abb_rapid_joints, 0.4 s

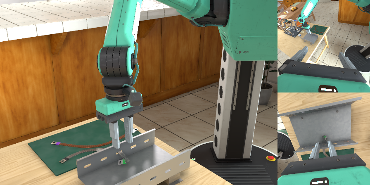R joints -58 139 14 65 -35 57 132, 678 -550 89, 5 5 -100, 62 -78 -1, 30. L joints 83 21 -45 83 -67 89 -61, 596 -4 401, -20 -78 -59, -82 46 -34, 110. Torso joints 530. Camera 1400 -510 526, -92 0 -39, 0 100 0
T_ROB_R: MoveAbsJ [-58.0,139.4,13.9,65.2,-34.8,57.3,132.5], vmax, fine, tool0;
T_ROB_R: g_MoveTo 30.0;
T_ROB_L: MoveAbsJ [82.5,20.8,-45.0,83.2,-67.2,89.4,-60.7], vmax, fine, tool0;
T_ROB_L: g_MoveTo 110.0;
Set_torso [530.3];

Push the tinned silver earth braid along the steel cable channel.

T_ROB_R: MoveAbsJ [-62.1,140.2,14.9,63.6,-33.8,54.9,132.1], vmax, fine, tool0;
T_ROB_L: MoveAbsJ [82.5,20.8,-45.0,83.4,-67.2,89.4,-60.6], vmax, fine, tool0;
